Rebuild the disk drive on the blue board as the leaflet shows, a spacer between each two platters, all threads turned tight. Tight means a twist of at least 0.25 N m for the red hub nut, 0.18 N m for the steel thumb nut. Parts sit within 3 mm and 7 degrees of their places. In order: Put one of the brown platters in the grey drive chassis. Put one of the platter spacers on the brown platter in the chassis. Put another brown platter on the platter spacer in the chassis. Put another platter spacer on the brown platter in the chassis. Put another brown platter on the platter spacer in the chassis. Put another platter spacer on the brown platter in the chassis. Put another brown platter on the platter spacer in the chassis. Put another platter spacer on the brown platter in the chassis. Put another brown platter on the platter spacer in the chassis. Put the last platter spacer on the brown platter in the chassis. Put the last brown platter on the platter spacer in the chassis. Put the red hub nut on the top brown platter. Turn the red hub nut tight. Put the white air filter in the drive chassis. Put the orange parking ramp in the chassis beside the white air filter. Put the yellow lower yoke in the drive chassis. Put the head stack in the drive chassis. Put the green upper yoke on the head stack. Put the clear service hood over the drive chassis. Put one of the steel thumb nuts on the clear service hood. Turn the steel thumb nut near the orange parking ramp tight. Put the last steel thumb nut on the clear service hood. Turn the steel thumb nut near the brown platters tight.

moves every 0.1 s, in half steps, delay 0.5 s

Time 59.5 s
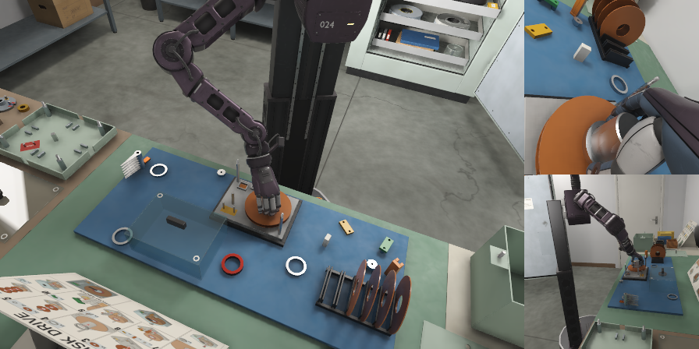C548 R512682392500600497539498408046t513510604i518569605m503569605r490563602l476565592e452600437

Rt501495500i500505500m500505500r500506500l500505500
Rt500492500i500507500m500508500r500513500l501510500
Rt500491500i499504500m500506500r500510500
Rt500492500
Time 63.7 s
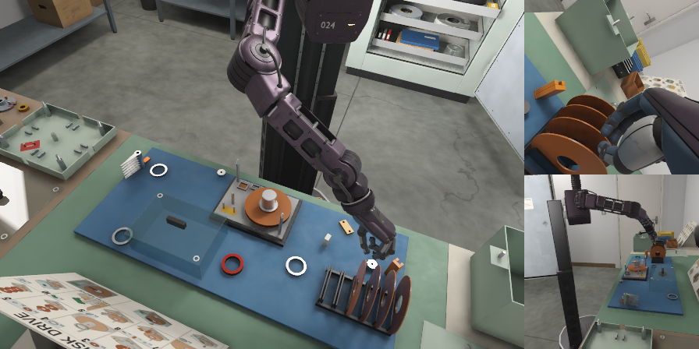C548 R564656340494594466593493464000t514536601i519549603m505549603r492534553l482533548e498584401

hold
R502500505l500500501
Rt500497501
hold
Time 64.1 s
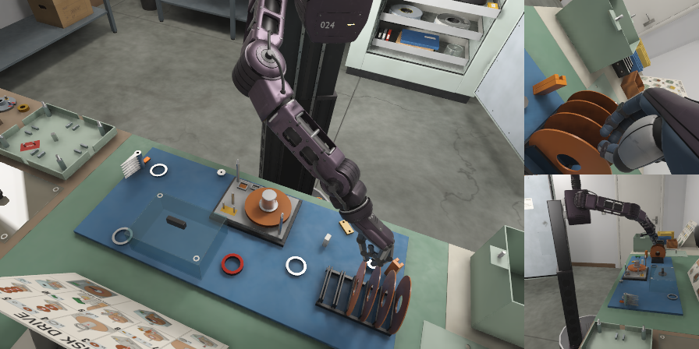C548 R563658339495594465593492465004t513534602i519551604m505549604r491534554l482533549e501587401

hold
R500514500
R496530494499500502500
R495536491
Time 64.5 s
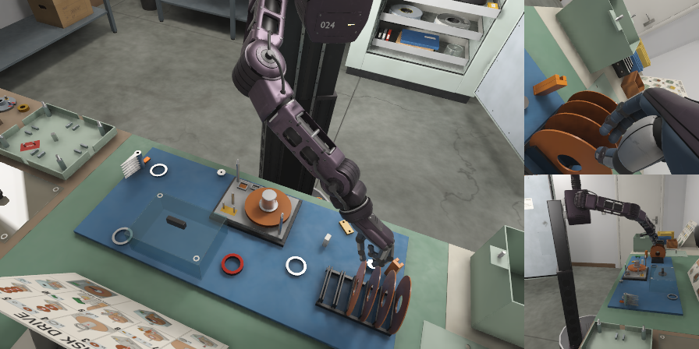C548 R563659339495594465593492465012t512527604i520552605m505552605r492534555l482533550e501587401

R497530492
R499518497
hold
hold
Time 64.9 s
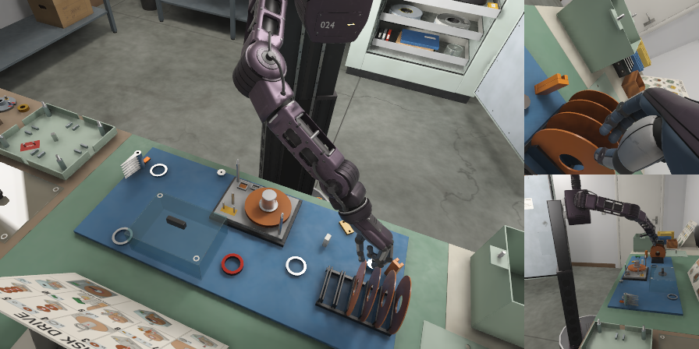C548 R563661339495594465593492465013t512527604i520552605m505552605r492534555l482533550e501588401

hold
hold
hold
R502496501
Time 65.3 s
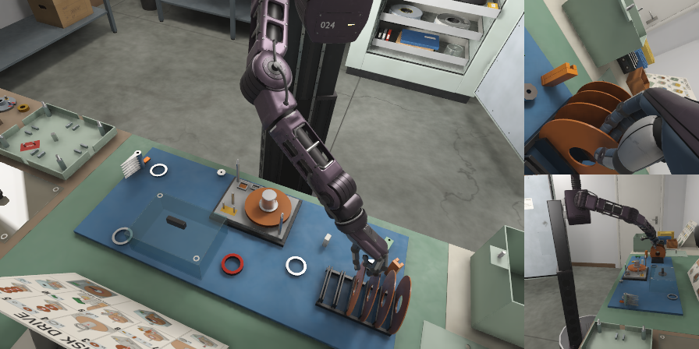C548 R562666337495594465593492465013t513527604i520552605m505552605r492534555l482533550e505593403

hold
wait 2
Rt500505500i500496500m500496500
hold
Rt500505500m500496500
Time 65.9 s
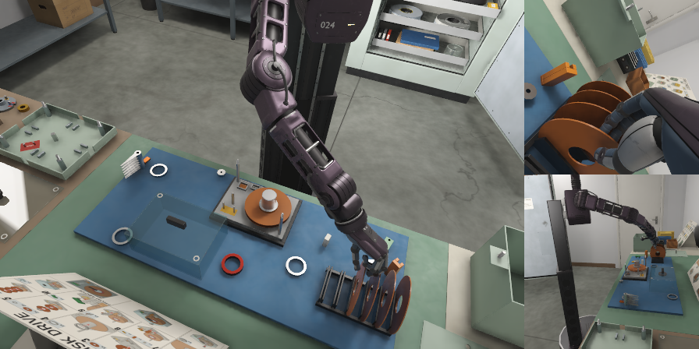C548 R562666337495594465593492465013t513527604i520552605m505552605r492534555l482533550e505593403

Rt500504500i500496500m500496500
Rt500504500i500496500m500496500
Rt500504500i500496500m500496500
Rt500502500i500495500m500496500
Rt501506498i499498499m500498499
Rt502515493i498495497m499494496r500500498l501500498
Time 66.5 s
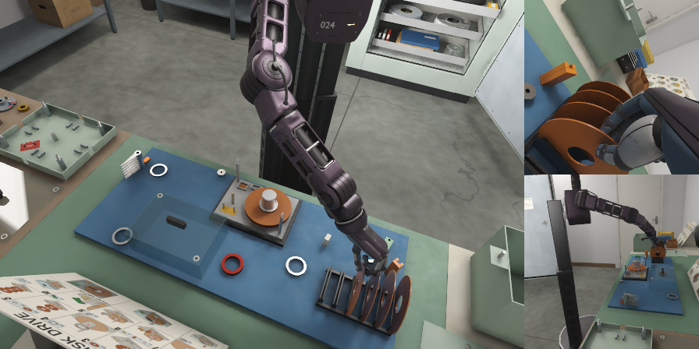C548 R562666337495594465593492465005t513531604i520549605m505548605r492534555l482533550e505593403

Rt503523489i497491495m499491494
Rt503523489i497490495m499490494r500500497
Ri497489495m499489494l501500498
Rr500500498
